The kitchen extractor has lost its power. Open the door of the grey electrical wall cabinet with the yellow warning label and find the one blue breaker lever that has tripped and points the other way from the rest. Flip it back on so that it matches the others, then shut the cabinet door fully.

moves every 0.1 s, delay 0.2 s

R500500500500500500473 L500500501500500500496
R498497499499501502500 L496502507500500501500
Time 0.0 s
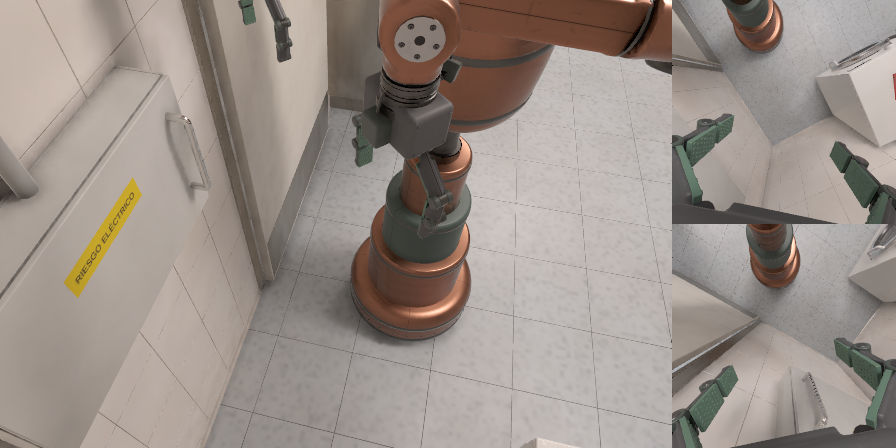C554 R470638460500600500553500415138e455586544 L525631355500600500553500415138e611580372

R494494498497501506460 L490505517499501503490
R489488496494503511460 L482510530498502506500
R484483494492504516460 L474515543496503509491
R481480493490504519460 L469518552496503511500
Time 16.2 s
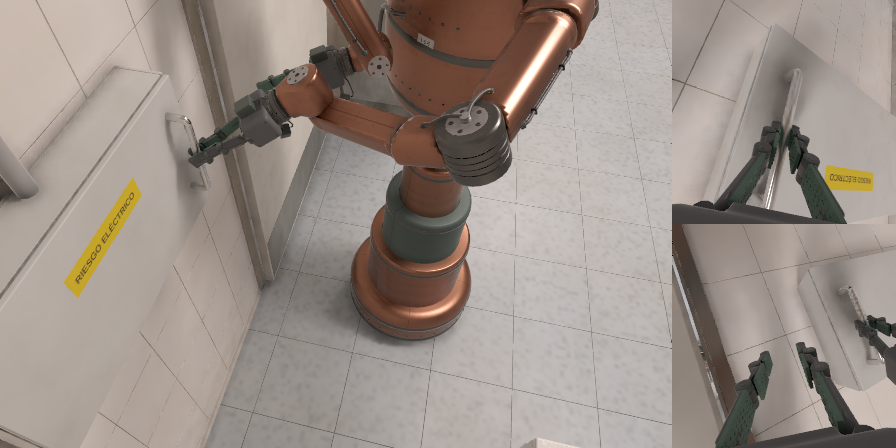C554 R463682476406532487509488401041e483586496 L433681424414547480522500402015e557632382

L503501501
L505500501e505496496
R500500501 L506497499
L511494501
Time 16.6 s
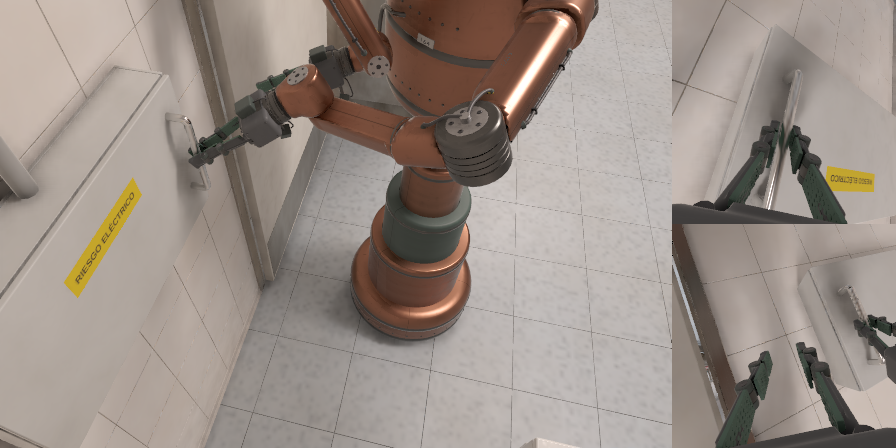C554 R463682476406532487509488401041e483586496 L434681424414547481521500402024e558632381

L517490503
L527485506
L536480507e520486486
L544476509e524483484
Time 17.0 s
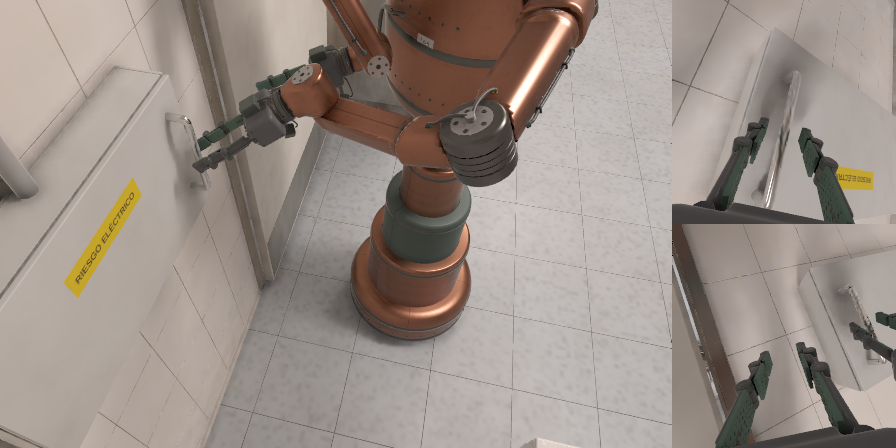C554 R463682476406532487509488401041e483586496 L436680424414547482520500402055e559631380

L548474509e524481485
L549473510e526482485
L547474510e524483487
L541477509
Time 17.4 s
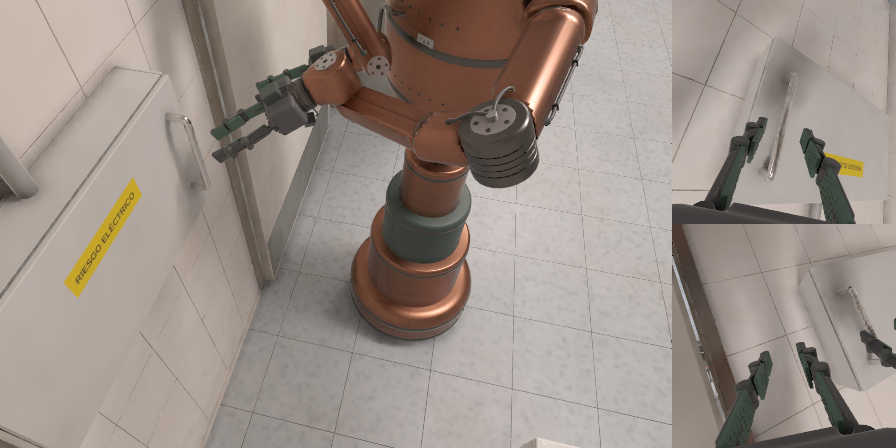C554 R463682476406532487510488401041e483586496 L448673427413547482520500402055e566627376

L533482507
L521488505
hold
L504497502
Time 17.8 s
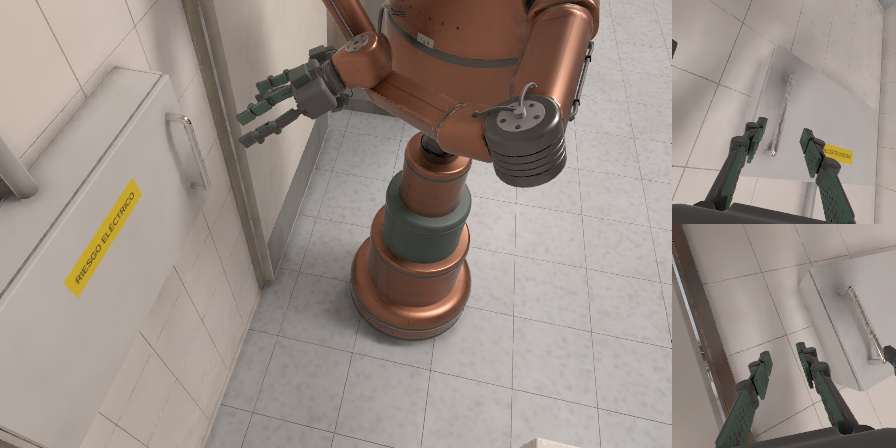C554 R463682477406532487509488401041e483586496 L462666429413547482520500402055e573622372

hold
hold
hold
hold
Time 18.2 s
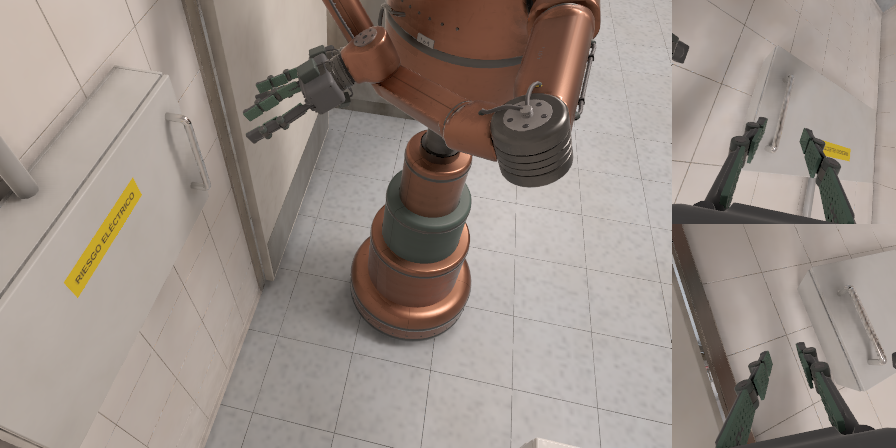C554 R463682477406532487509488401041e483586496 L464665430414547482520500402055e574621372

L500500500
hold
hold
hold
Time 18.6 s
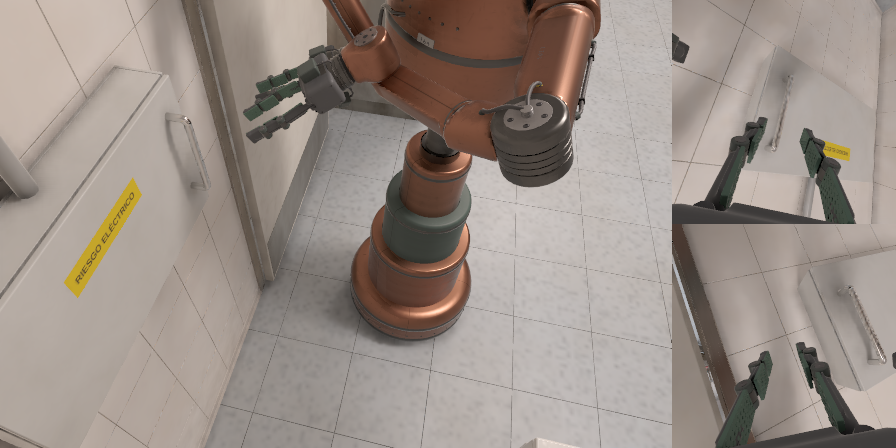C554 R463682476406532487509488401041e483586496 L464665430414547482520500402055e574621372

hold
hold
hold
hold
hold
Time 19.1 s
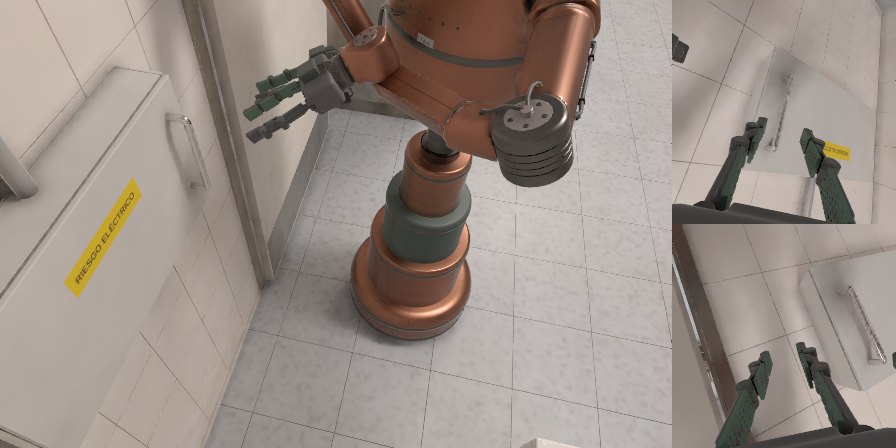C554 R463682477406532487509488401041e483586496 L464665430414547482520500402055e574621372

hold
hold
hold
hold
hold
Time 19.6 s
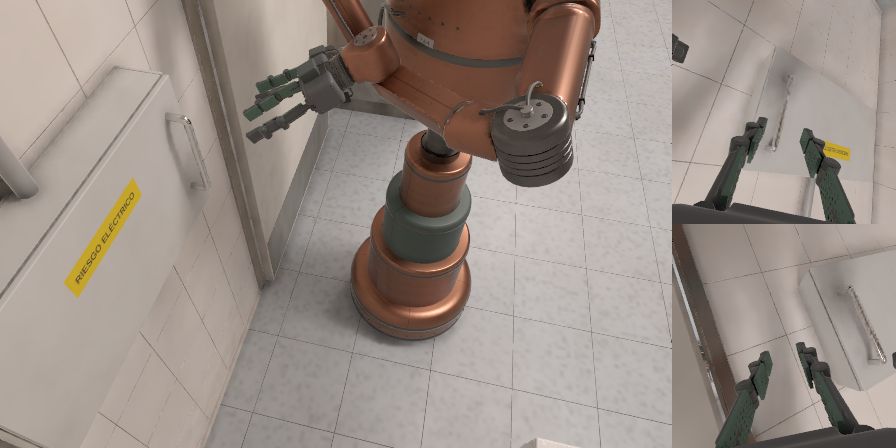C554 R463682477406532487509488401041e483586496 L464665430414547482520500402055e574621372

done
